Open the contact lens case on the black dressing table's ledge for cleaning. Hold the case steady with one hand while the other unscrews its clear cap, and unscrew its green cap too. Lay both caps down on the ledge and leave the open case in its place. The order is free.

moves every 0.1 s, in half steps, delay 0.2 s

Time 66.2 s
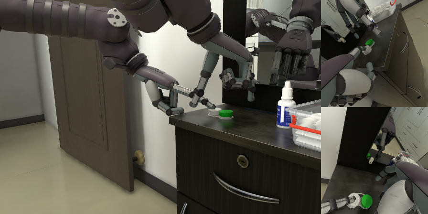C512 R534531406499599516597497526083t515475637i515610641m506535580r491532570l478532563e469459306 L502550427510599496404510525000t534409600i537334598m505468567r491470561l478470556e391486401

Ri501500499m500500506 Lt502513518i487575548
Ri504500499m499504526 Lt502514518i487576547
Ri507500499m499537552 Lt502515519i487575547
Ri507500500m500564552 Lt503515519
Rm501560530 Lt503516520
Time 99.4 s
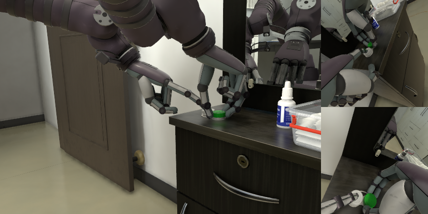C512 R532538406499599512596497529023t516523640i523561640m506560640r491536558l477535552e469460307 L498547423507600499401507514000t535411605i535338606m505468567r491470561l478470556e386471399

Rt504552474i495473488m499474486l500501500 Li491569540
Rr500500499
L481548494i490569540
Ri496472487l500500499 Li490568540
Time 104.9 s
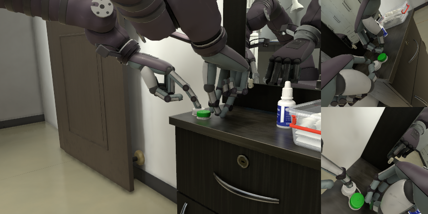C512 R530537405496599512576495564000t512541638i524540635m505550644r491533567l478533560e470462301 L502541424517598498402517513000t535411605i531374636m505468567r491470561l478470556e384470401

R496476499500532500500t501490499 L480550492504504525500
R494478500499532501500t502497500i498504501m501501499 L477554493504504528500
R494482500499532501500i497501501m500499499 L473560491506504532500
R494486500499532501500t501501501i497500501m500499499 L471568490506504535500
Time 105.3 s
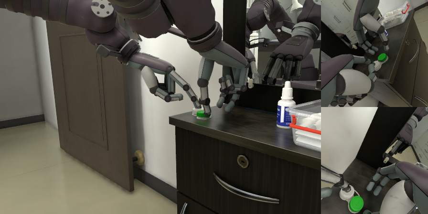C512 R530534405497599513585496552040t513514639i529569639m506570643r491532570l478532563e467458303 L502541424517598498402517512000t535411605i531375637m505468567r491470561l478470556e384470401

R493490499500534500500t501501500 L468574490506504538500
R494494497500534500500i499499500e496494513 L468580490506504541500i495537510
R493498499500532500500i499499500 L466584490508504542500
R494502497499530501500t500501500m500499499 L466588490508504545500i494541512
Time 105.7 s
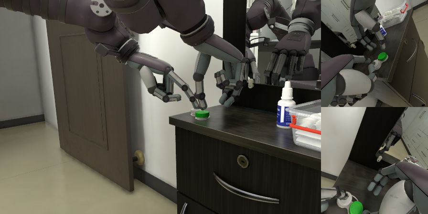C512 R529532405498599513593497538040t514515640i526569640m506569642r491532570l478532563e466456305 L501541423515599498402515512000t535411605i533372635m505468567r491470561l478470556e384469401

R494504497499526501500t501501500i499499500 L466590490509504546500
R496504499499520501500 L470590489i493547515
R496504499 L474588487508504545500
R497504500500506500500 L481582488
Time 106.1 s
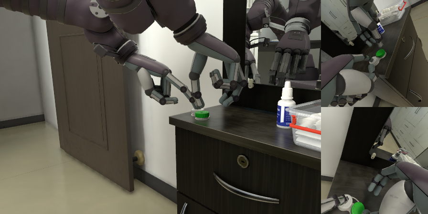C512 R528532405500599513598497520038t515516640i524568640m506568641r491532570l478532563e466455308 L498543424511599498401511512000t535411605i534359626m505468567r491470561l478470556e384469400

R499502501
Li493558525
hold
hold
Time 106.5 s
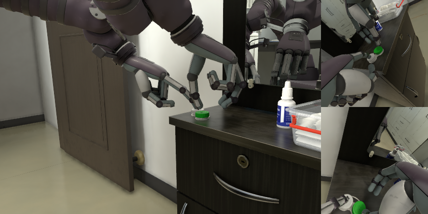C512 R528533405501599513599497516037t515516640i524568640m506568641r491532570l478532563e466455308 L496544424508600498401509513000t535411605i534353621m505468567r491470561l478470556e384469400

hold
R500500500
R500500503
L487554494i491570538
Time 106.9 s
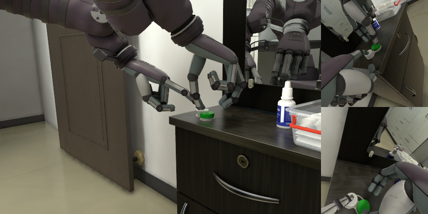C512 R528533405501599513599497516037t515516640i524568640m506568641r491532570l478532563e466455308 L496546423506600498401507513000t535411605i535341608m505468567r491470561l478470556e385470400

hold
hold
hold
Li490570538
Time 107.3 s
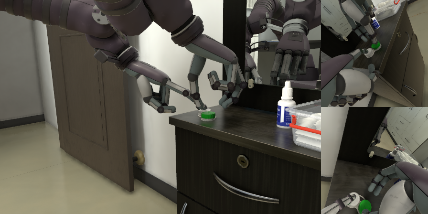C512 R528533405501599513599497516037t515516640i524568640m506568641r491532570l478532563e466455308 L497547423507600498401507513000t535411605i536340607m505468567r491470561l478470556e385470400

hold
hold
Li489570538
hold
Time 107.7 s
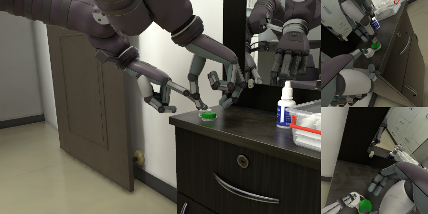C512 R528533405501599513599497516037t515516640i524568640m506568641r491532570l478532563e466455308 L497546423507600499401507513000t535411605i536340607m505468567r491470561l478470556e385471399

hold
hold
hold
hold
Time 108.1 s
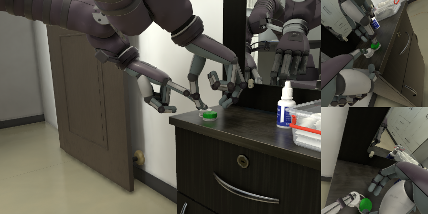C512 R528533405501599513599497516037t515516640i524568640m506568641r491532570l478532563e466455308 L497547423507600499401507513000t535411605i535340607m505468567r491470561l478470556e385471399

hold
hold
Li491571538
hold
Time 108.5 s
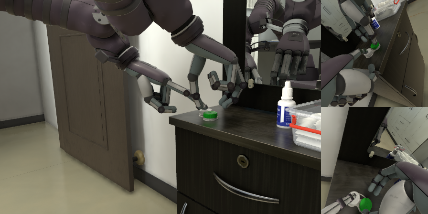C512 R528533405501599513599497516037t515516640i524568640m506568641r491532570l478532563e466455308 L497547423507600499401507513000t535411605i534340607m505468567r491470561l478470556e385471399

Li492571538
hold
hold
hold
